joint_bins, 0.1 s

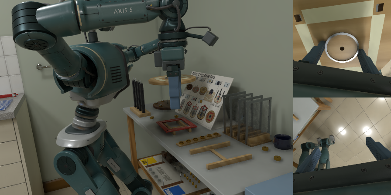R joints -11 117 19 100 117 -92 18, 386 -429 1110, 0 0 -100, 0 -100 0, 110. L joints 103 90 -85 123 -80 105 43, 320 390 1037, 1 -1 -100, 15 -99 1, 80. Torso joints 382. Base. Camera 420 -1011 1251, -17 96 -23, 98 16 -8

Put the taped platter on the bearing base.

128 128 128 128 128 128 128 255 127 136 131 120 126 132 112 162 128 128 128 128
